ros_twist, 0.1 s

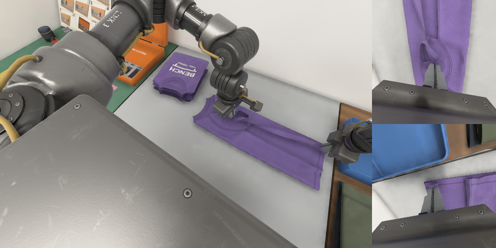R 579 -223 40, 29 4 -96, -95 -5 -29, 4. L 484 112 76, 29 -13 -95, -93 22 -31, 4. Base. Camera 105 41 576, 42 31 -86, 59 -81 0

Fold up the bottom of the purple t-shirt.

right_twist: {linear: {x: -0.008, y: 0.000, z: -0.016}, angular: {x: 0.02, y: -0.09, z: 0.00}}
right_gripper: {position: 0.000}
left_twist: {linear: {x: -0.019, y: 0.000, z: -0.056}, angular: {x: 0.07, y: -0.03, z: -0.16}}
left_gripper: {position: 0.006}
cmd_vel: {linear: {x: 0.000, y: 0.000}, angular: {z: 0.00}}
